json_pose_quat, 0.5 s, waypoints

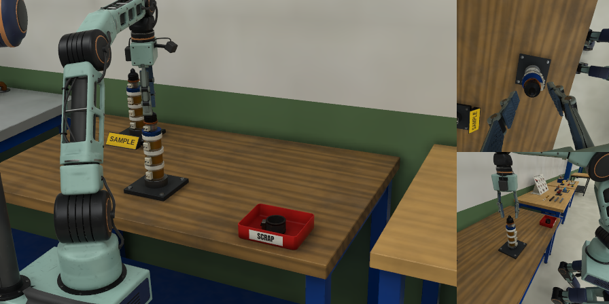R 547 161 263, 0 0 -100, -91 -42 0, 62. Base. Camera -905 -821 818, 82 42 -38, 44 -90 -4
{"arm": {"position": [0.547, 0.161, 0.263], "rotation": [0.000, -0.841, 0.541, 0.000], "gripper": 0.062}, "base": [0.000, 0.000, 0.000]}

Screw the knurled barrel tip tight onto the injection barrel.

{"arm": {"position": [0.506, 0.161, 0.312], "gripper": 0.090}}
